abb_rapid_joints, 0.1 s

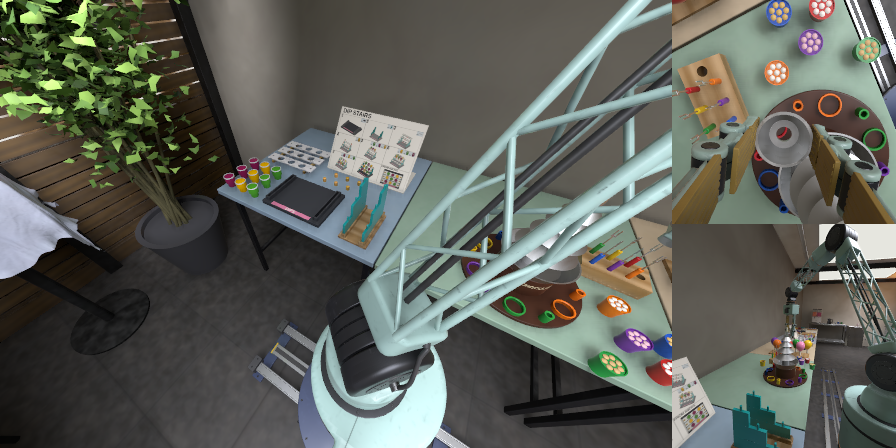R joints 133 23 98 -1 58 -98, -468 -530 1081, -2 0 -100, 56 83 -1, 54. Torso joints 14. Base. Camera 21 141 1443, 35 -59 -73, -86 -51 0
MoveAbsJ [132.9,23.0,97.9,-0.7,58.4,-98.4], vmax, fine, tool0;
g_MoveTo 54.3;
Set_torso [13.8];
Set_base [0.0,0.0,0.0];

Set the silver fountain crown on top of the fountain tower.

MoveAbsJ [131.1,19.8,97.4,-0.4,62.9,-98.1], vmax, fine, tool0;
g_MoveTo 44.8;
